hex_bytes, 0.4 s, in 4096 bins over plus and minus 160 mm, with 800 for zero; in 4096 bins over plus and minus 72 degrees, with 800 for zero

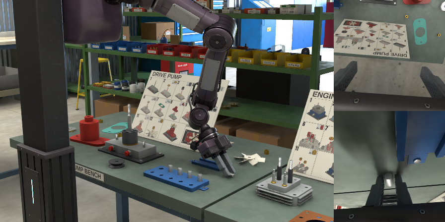R 200 559 1467, 46 77 -45, 70 0 72, 18. L -44 24 1960, 0 100 0, -74 0 68, 110. Base. Camera 574, 0 23 97, 100 1 0

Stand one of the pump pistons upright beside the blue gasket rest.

7EC7FD7EF800800800FFC800800800800800800000800800800
